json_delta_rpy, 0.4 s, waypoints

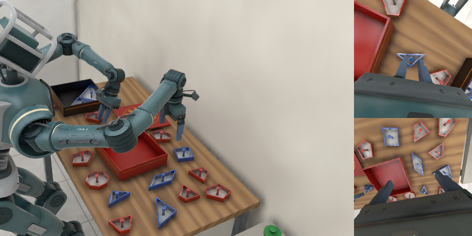R 499 -334 241, 0 1 -100, 0 -100 -1, 110. L 382 37 88, -35 -9 -93, -25 97 0, 26. Base. Camera -200 -1360 1103, 48 68 -55, 85 -52 9

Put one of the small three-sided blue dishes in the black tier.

{"right": {"position": {"x": -0.1, "y": -0.1, "z": 0.2}}, "left": {"position": {"x": 1.6, "y": -1.0, "z": -47.5}, "rotation": {"roll": -0.1, "pitch": -0.2, "yaw": 0.1}}, "base": {"forward": 0.1, "left": 0.0, "turn_left": 0.0}}
